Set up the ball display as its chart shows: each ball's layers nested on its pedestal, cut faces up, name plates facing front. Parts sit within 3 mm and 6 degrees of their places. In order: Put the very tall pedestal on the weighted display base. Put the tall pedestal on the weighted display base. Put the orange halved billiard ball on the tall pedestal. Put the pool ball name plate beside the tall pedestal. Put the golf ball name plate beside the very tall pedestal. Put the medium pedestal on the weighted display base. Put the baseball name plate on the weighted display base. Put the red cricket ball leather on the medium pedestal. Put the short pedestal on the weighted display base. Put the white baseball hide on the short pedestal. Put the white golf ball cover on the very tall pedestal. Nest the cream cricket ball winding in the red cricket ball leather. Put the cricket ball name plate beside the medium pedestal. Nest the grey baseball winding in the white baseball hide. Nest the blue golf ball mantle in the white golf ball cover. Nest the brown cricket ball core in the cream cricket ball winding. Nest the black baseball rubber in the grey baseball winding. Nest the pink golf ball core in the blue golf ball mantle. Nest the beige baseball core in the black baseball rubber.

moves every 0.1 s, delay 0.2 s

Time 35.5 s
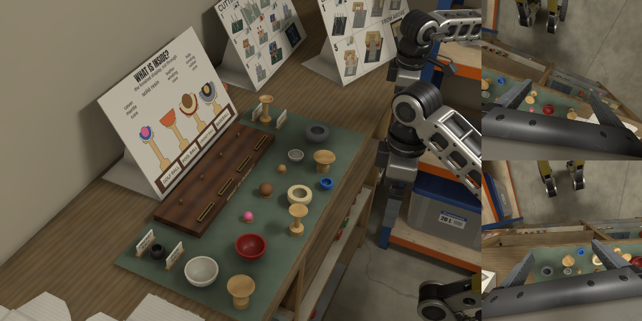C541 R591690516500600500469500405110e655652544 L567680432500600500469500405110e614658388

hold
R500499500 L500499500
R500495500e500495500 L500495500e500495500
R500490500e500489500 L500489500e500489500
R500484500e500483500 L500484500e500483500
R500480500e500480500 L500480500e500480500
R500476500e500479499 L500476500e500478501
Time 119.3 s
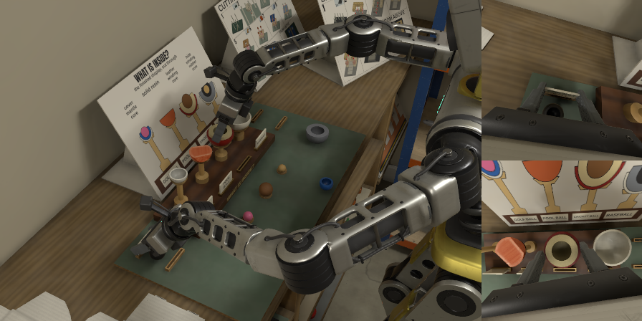C541 R485718535468594510530500596068e570659553 L441740462438571533546500589059e524677396

R532494514500502499500 L507451509
R541497518499503499500 L512450514e499480497
R546500520499503498500 L518454521
R548501520499503498500 L523460527
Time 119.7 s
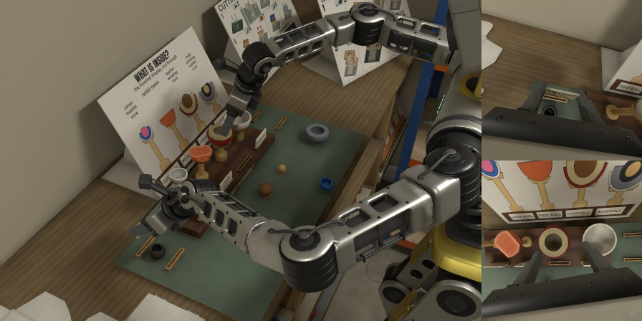C541 R492714538468594511531500595078e575654563 L443724464437571533546500589059e524671393

R548503520499504498500e532489534 L527467532
R548504520499504498500e532491530 L529473536
R548506520499504497500 L532480539
R548508520499504497500 L534485541
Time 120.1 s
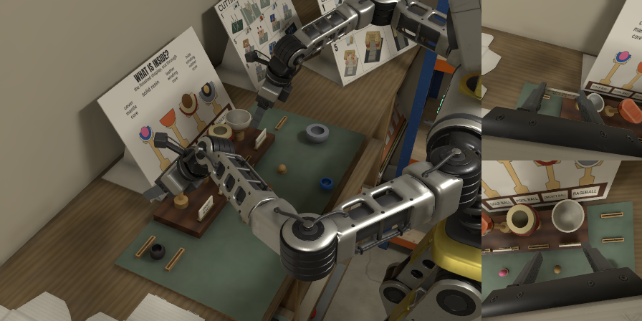C541 R515714547470595511536501593078e592649583 L454704476437571533546500589059e522665396

R547511520500504497500 L535491542
R546514519500504497500 L535495543e488494531
R544519518499504498500 L535500542
R540524517499504498500 L535505542
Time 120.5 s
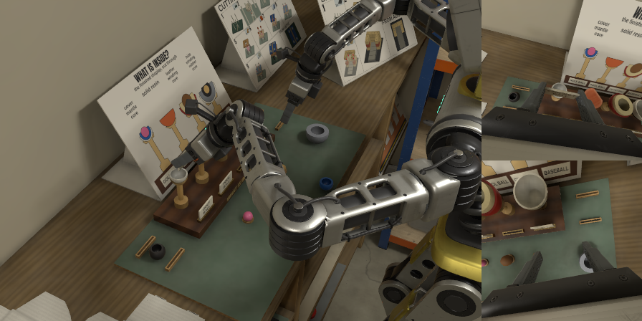C541 R533717554473596512541500591078e604649591 L467699491438571533546500589059e519664404

R530528513 L535510541
R519528508500501499500 L534516540500500500500
R509522503500501499500 L531523538
R503515501 L529529535
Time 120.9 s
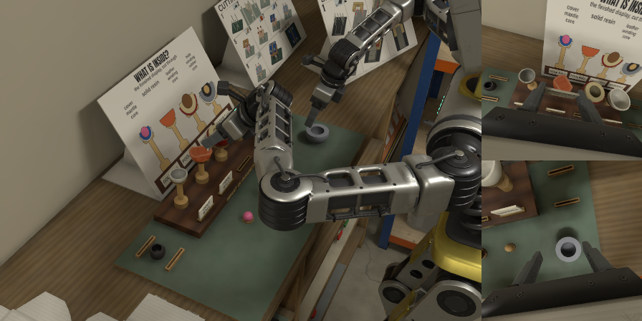C541 R550727561476596512545500589078e617654598 L483701509437571533546500589059e515663419

L524537529
R500502500 L519543522
L513543514
L507539508
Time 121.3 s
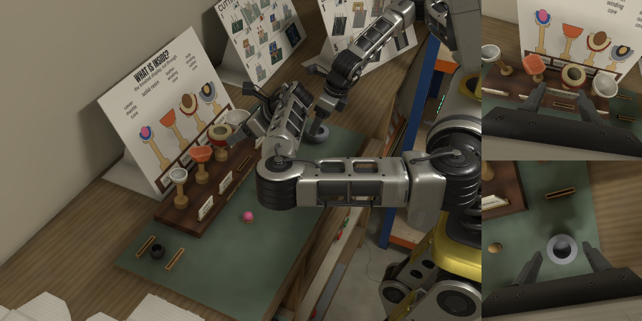C541 R552734562477597512546500589078e618658598 L495713524437571532546500589059e515670435

L503528503
L501517501
L500508500
L500503500
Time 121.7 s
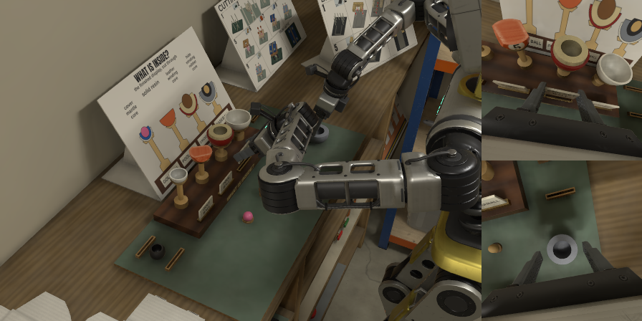C541 R552734562477597512546500589078e618658598 L499730528437571533546500589059e518679441

L500501500
hold
hold
hold
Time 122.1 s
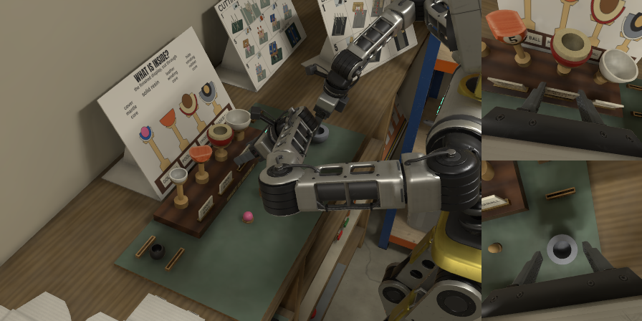C541 R552734562477597512546500589078e618658598 L499731528437571533546500589059e518680441

R501504499 L499501499504500498500
R501508499e497500499 L499502499508500496500
R501509499 L500503499506500497500
R500508500 L500503499
R501508500 L500503499
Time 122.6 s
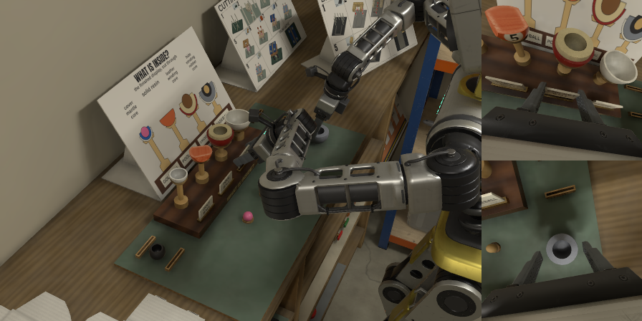C541 R552735562477597512546500589078e617658598 L499732528440571537546494588059e517681438

R500506500 L499503499
R500505500 L500504499498500501500
R500504500 L500504500496500502500
R500503500 L500504501495499503500
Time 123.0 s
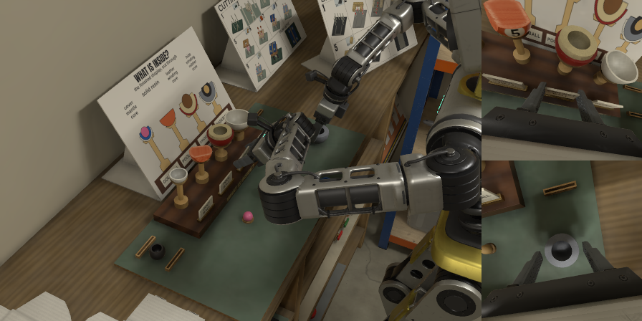C541 R552738562477597512546500589078e617659598 L499733528440571538546492588059e518681437

L500503501495500503500
L500502501
hold
hold
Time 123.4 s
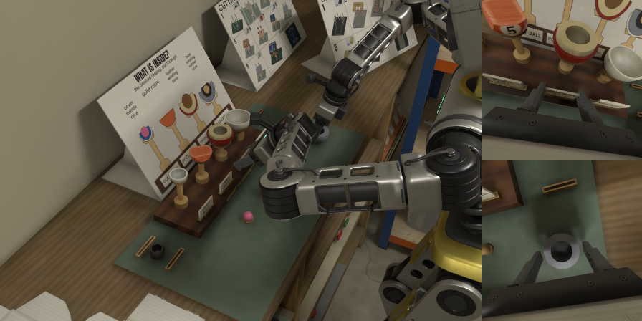C541 R553740561477597512546500589078e616660598 L499735528437571533546500589059e518682441

R500500500500500500483 L500500500500499500510
L500500500500499500507
L500500500500500500500
hold
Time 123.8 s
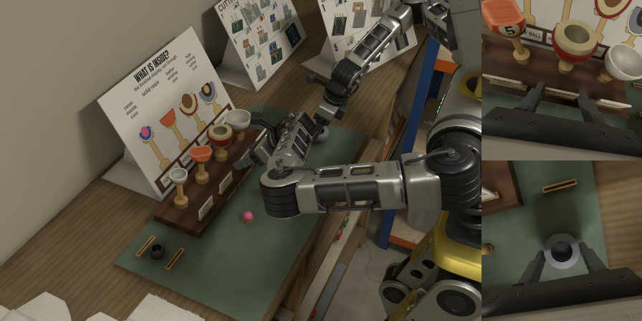C541 R552740561477597512546500589064e616660598 L499735528437571532546500589067e518682441

R500499500 L500499500
R499493500500500500496 L500494500
R498484500 L501487500
R494471499 L503480499
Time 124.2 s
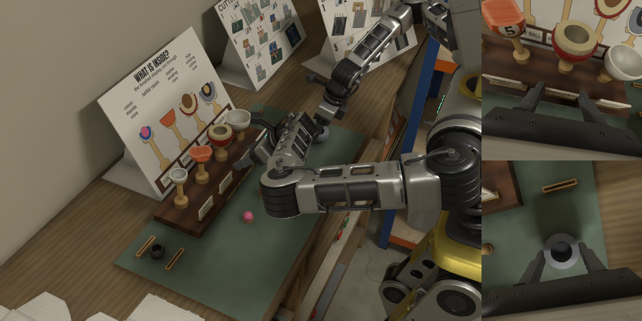C541 R553739561477597512546500589064e616660598 L499735528437571532546500589066e518682441

R487461499 L508478498499500499500
R475459498 L523482494497500495500
R464464497e477480488 L539488490496500491482
R455472495 L550494487494500488500
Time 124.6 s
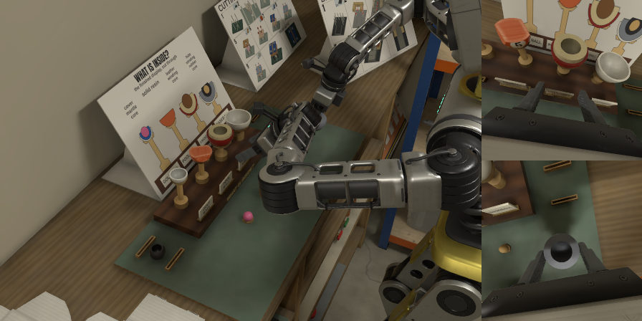C541 R548726561477597512546500589064e617655598 L502726527438572532546500589066e517678441

R451479495 L554499485493500486500
R449485495 L556503485492500485500
R447489495 L557507485492500484500e503504512
R447494495 L557511485492500484500
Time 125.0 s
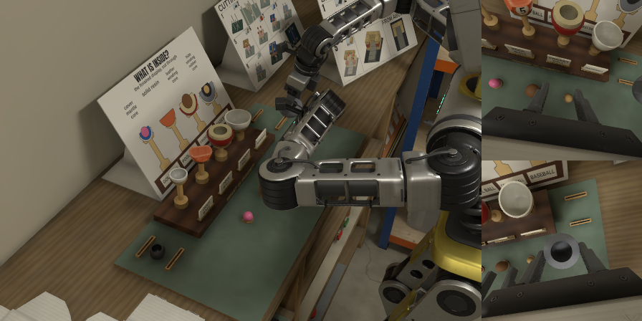C541 R529715560478597512546500589064e604649591 L523724521452584525546500589048e517677442

R448497495 L554515485492499485500
R453500496 L545520488494499488500
R460503497 L534523491496500491500
R472505498 L520520494
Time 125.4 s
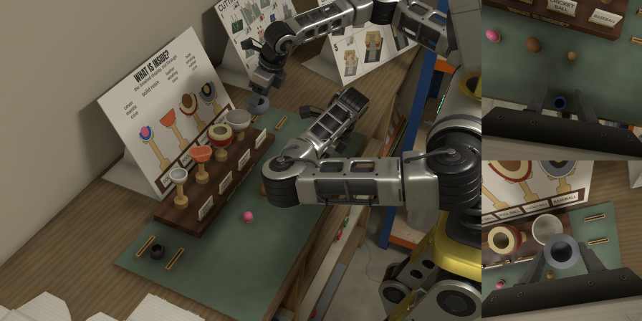C541 R507712558478597512546500589064e588651579 L546729514471595515546500589048e519680447

R484506499 L509514498499500498500
L503508500
R498502501
R500500501
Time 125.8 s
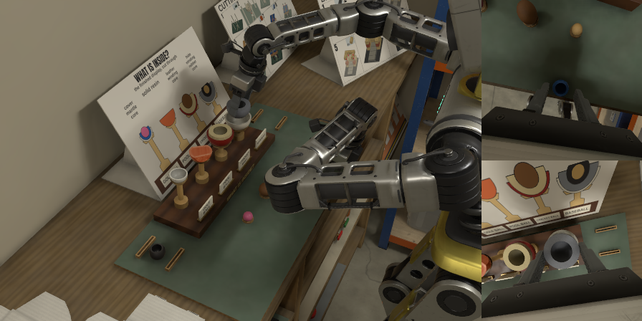C541 R496714557477597512546500589064e579654569 L553737512477597512546500589048e521686449

hold
R500500501
R500503501 L500504500
R500507500 L499509499
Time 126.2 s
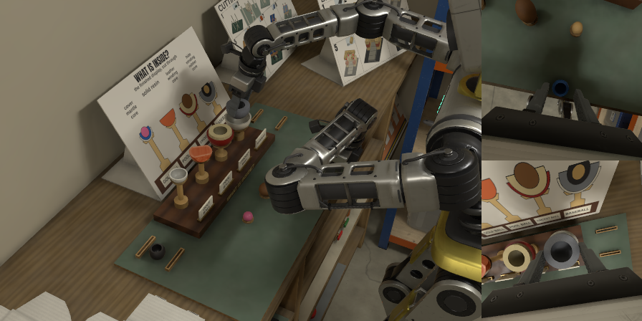C541 R496714557477597512546500589064e578655568 L553737512477597512546500589048e521686449

R500510500 L499510499
R500511500 L500509499
R500511500 L500507500
R500510500 L500506500
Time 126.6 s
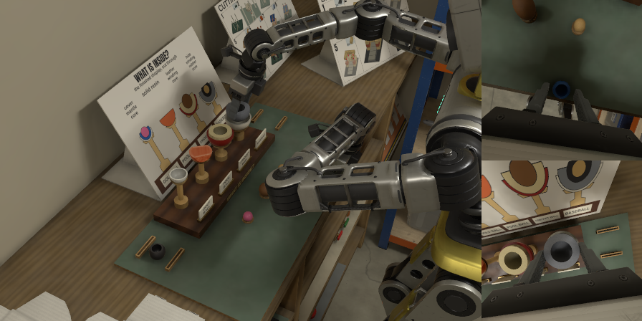C541 R496718557477597512546500589064e578656568 L553741512477597512546500589048e522688448

R500507500 L500504500
R500504500 L500503500
R500502500
hold
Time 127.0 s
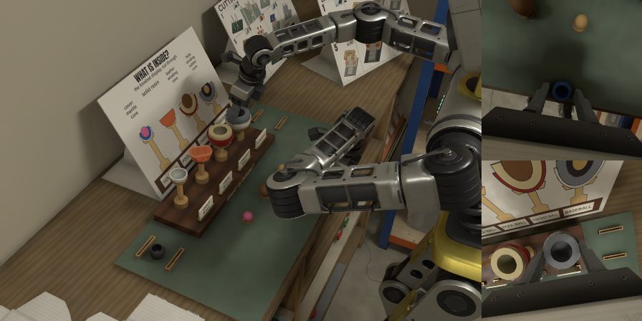C541 R496721557477597512546500589064e578658568 L553743512477597512546500589048e522689448

R500500500500500500510 L500500500500500500482
R500500500500500500508
hold
hold
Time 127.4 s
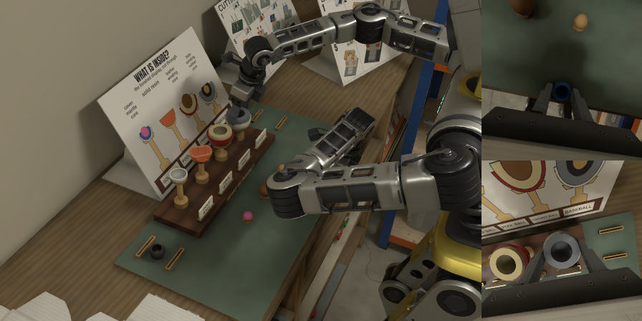C541 R496722557477597512546500589073e578658568 L553743512477597512546500589034e522689448

L500498500
L500492500
L499483500
L495469498
L488458497500499500500
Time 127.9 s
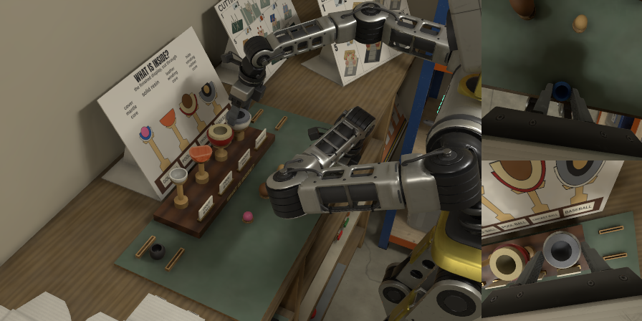C541 R496722557477597512546500589072e578658568 L553741512477597512546500589034e522688448

L476457494500498500500
L465461491500497500500
L456468489500497500500
L451475489499497500500
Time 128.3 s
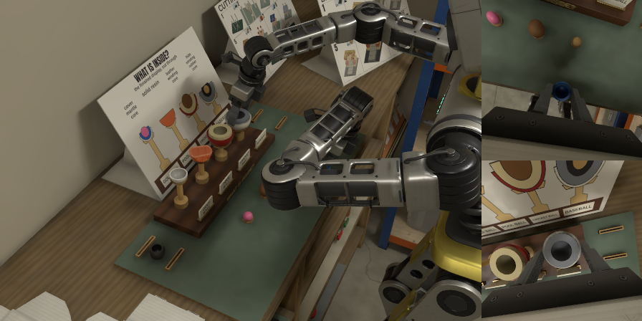C541 R496722557477597512546500589072e578658568 L547726511477597512545500589034e519680445

L449481488499497500500
R500499500 L448485487500497501500
R500494500 L447488487500496501500
R501488497 L446490487500496500500
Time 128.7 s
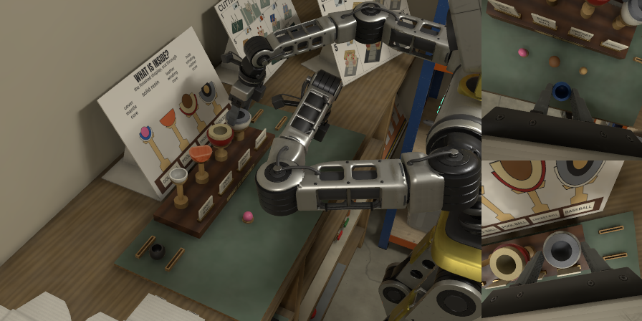C541 R496722557477597512546500589072e578658568 L524714505477597510540500592034e515671431

R505484486500499500500 L445492487500497500500
R510484473500498501476 L445493487501497501500
R514489461501497502500 L446494487501497501500
R516494454501496502500 L446496487500497501500
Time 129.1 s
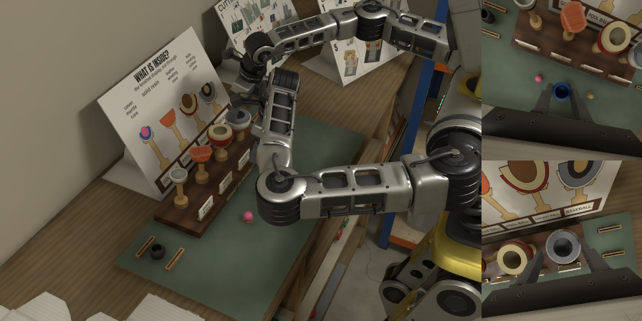C541 R497717555477597512546500589072e578656569 L504710501477597509536500593034e515669425

R517500450501495501500 L445498487500497501500
R517503451501495502500e494493489 L446500487500497501500
R517508451500495502500e493495487 L452501488
R516512452500494502500 L459503491500499501500
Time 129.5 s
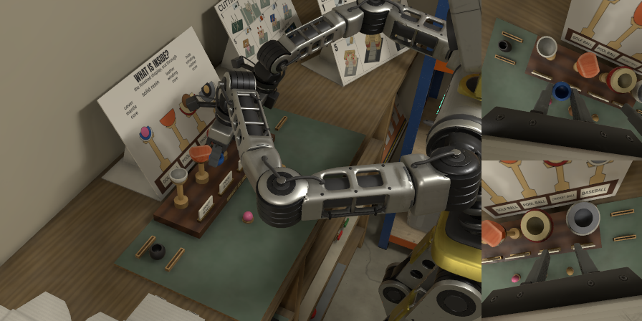C541 R503714536473596512541500591048e578651568 L480708496476597508532500595034e515668423

R515519455501495502500 L471504494
R514525459501496502500 L483505497
R511529469500496501500 L493503500
R507530481500497501500 L499502500
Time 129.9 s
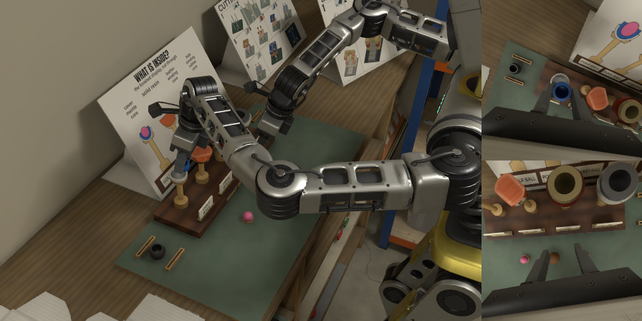C541 R510721514469594511533500594048e573652559 L462709491475597508530500595034e515667427

R503524492
R501516497
R500507499
R500502500
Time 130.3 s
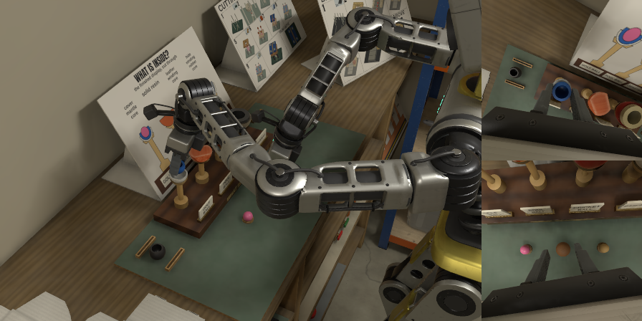C541 R513731506467594510530500595048e572657556 L461710491475596508530500595034e515667428

hold
hold
R500509500 L500503501
R500517500 L500506501
R500519500 L500509501
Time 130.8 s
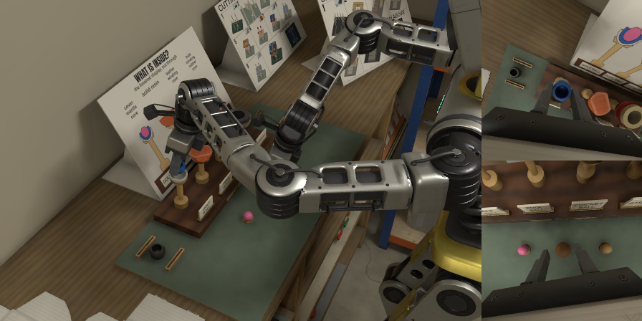C541 R513733506467594510530500595048e571658556 L461710491475596508530500595034e515667428

R500515500 L500508501
R500511500 L500507500
R500507501 L500505500
hold
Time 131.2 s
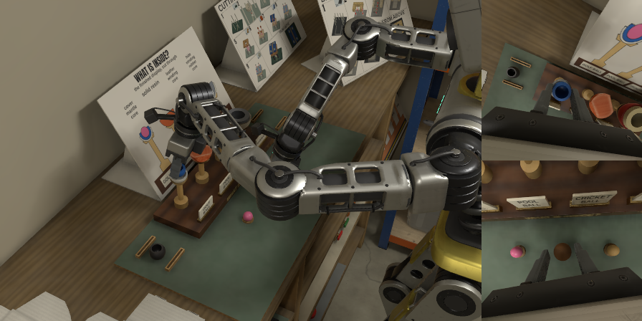C541 R513740506467594510530500596048e571662555 L461713492475596508530500595034e515668428

R500501500
R500500500500500500482 L500500500500500500510
L500500500500500500507
hold
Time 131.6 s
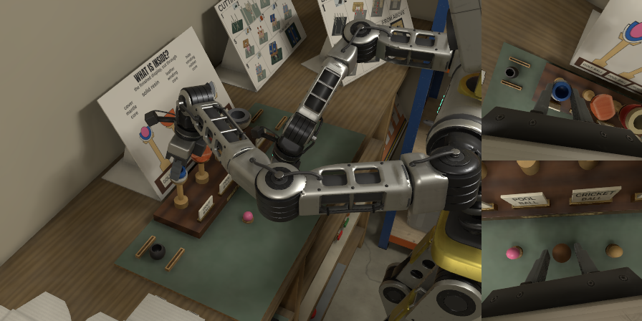C541 R513742506467594510530500595048e571663554 L461714492475596508530500595034e515669428

hold
R500499500 L500499500
R500494500 L500493499
R500486500 L499487496
R499473501 L496483483500500501500
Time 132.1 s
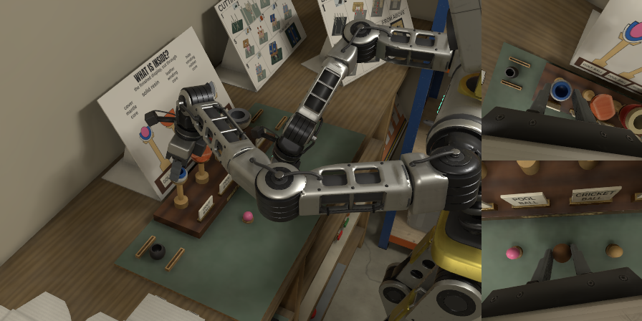C541 R513742506467594510530500596034e571663555 L461714492475596508530500595041e515669428

R497461503 L492485469501500504509
R492455507e505472506 L488492457502500506500
R487455512e505475505 L486503451502500507500
R481458518 L486514451503500508500
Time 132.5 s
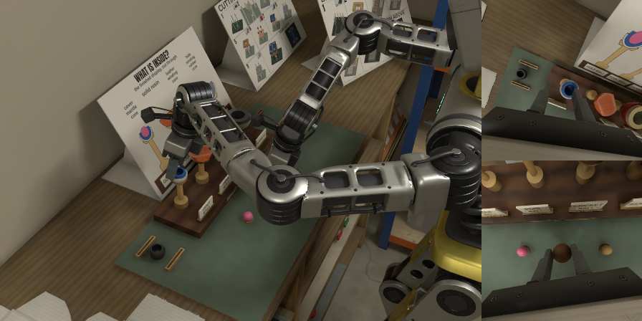C541 R512731507467594510530500596034e572657556 L459708485472596508530500595050e515667422

R476464523 L487524455503500509500e515509457
R471471529 L489534463502500508500e515511466
R468479532 L492541472502500508500e514514474
R466488534 L495541483502500506500e511513483
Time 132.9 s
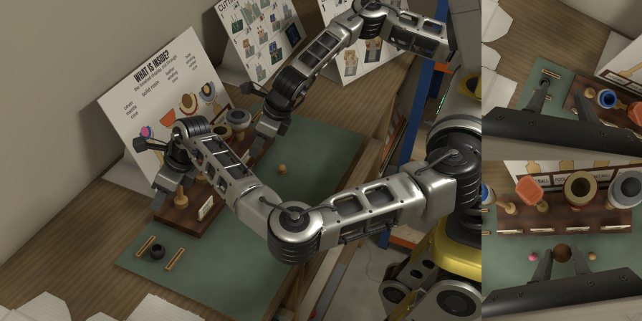C541 R503712516467594510530500596034e574648558 L452715462460591512530500595050e521671399

R465495533 L497537490502500505500
R469502529 L498527496
R476508523 L499517499
R485511514 L500507500
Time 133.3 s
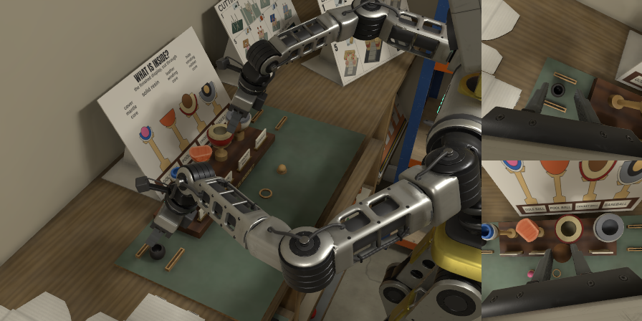C541 R491707529468594510530500595034e573650556 L450730456453587515530500595050e524675394

R493510507 L501503500
R497506502
R499502500 L500500500
hold
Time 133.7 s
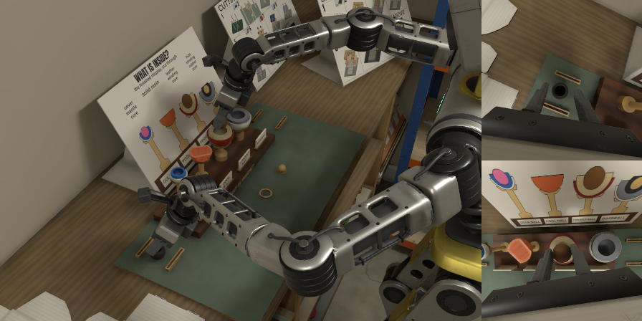C541 R484711536468594510530500596034e570655552 L450734456452586515530500595050e525677394

hold
R500503501 L499508500
R500507500 L499516500
R500510500 L500518500
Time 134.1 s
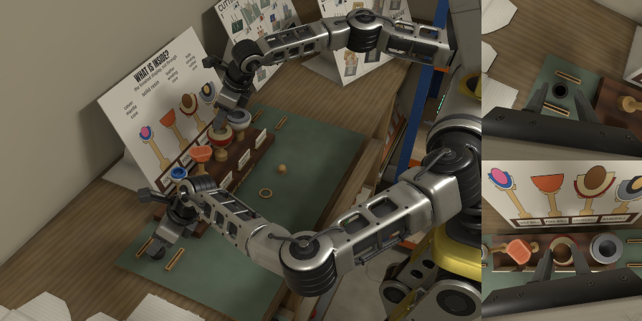C541 R484711536467594510530500596034e570655552 L450735456452587515530500595050e525677394

R500509500 L500514500
R500507500 L500510500
R500505500 L500506500
L500503500
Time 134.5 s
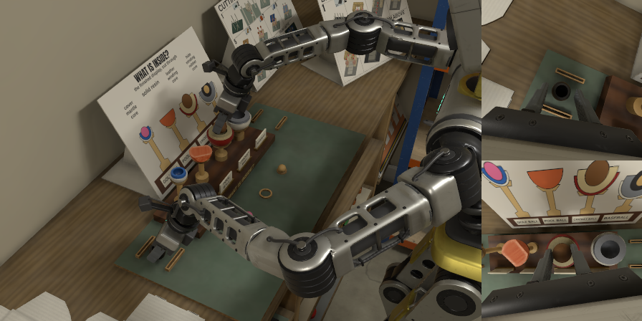C541 R484715536467594510530500596034e570657552 L450742456452587515530500595050e525680396

hold
R500500500
R500500500500500500510 L500500500499500500482
R500500500500500500508
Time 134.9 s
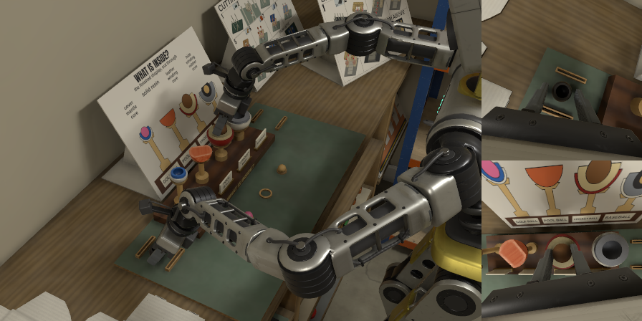C541 R484716536467594510530500596034e570658552 L450743456452587515530500595050e525680396

L500500500500500500500
hold
R500499500 L500499500500500500495
R500494500 L500493500
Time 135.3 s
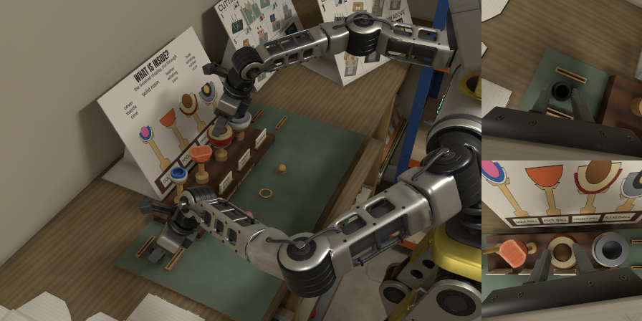C541 R484716536467594510530500596042e570658552 L450743456452587515530501595037e525680396

R501488501 L500483500
R509485506 L501468502
R519485512500501499527 L503457506500501500500
R530488520499502499500 L506451513
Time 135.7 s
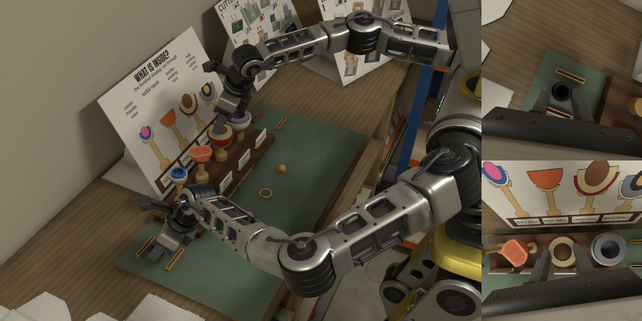C541 R484714536467594510530500595042e570656553 L450740456452587515530501595037e525679396

R539492525499503499500 L508452521500502500500
R544495528499503498500 L512457530
R545497529499503498500 L515463536500502500500
R544498529499504498500 L518469541500502500500e488487523
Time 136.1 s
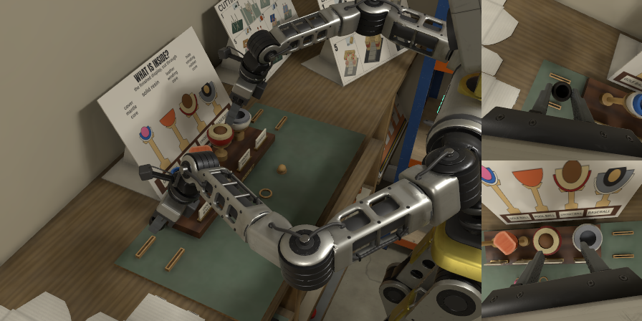C541 R498708545468594511533500594069e582649572 L453718462452586516532500595037e522672397

R544500529499504497500 L519474544500502499500
R545500529499504497500 L520480547500503500500
R545500530499504497500 L520484549500503500500
R545500530500504497500e541495524 L520487550500503500500
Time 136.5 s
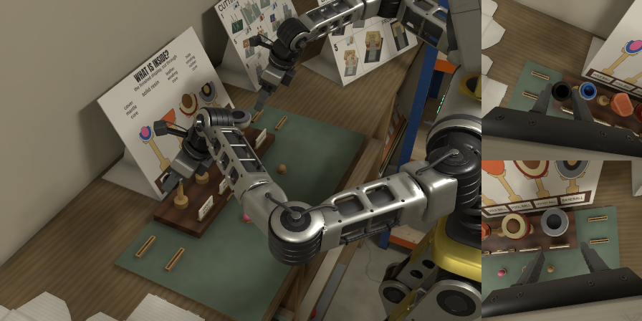C541 R517707557471595511538501593069e598647587 L461705480453587517535500594037e518668408

R545502529500504497500 L521489550
R544502528499504498500 L522492550500502500500
R543503528499503498500 L522494550500503500500
R538504525500502498500 L521497550501503500500
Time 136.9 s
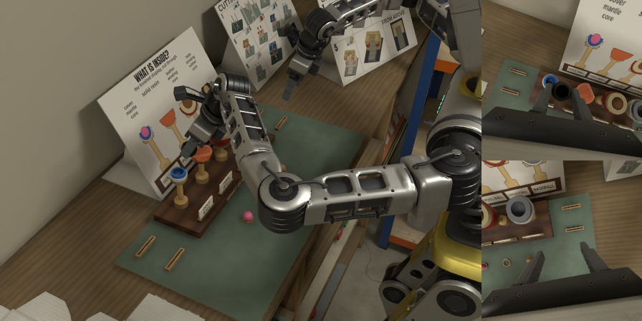C541 R534707567474596512543500590069e612646594 L469700499454587519538500593037e515666421

R531504520500502498500 L521499550501502500500
R521505514 L521501551500502500500
R512505508 L522503551500503501500
R505504504 L522506550
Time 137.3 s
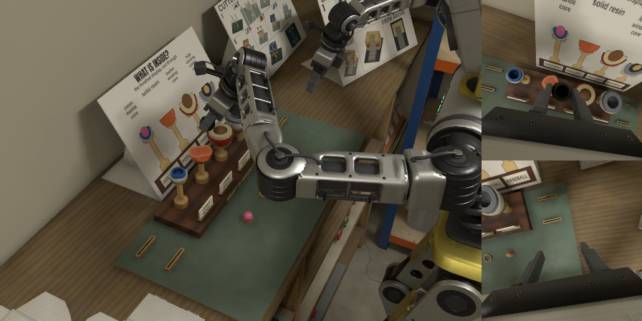C541 R551709577477597512546500589069e629649600 L479698520455587521541500591037e515665439

L521509549501502500500
R500500500 L520515548500502500500
L519520545500502500500
L516526535
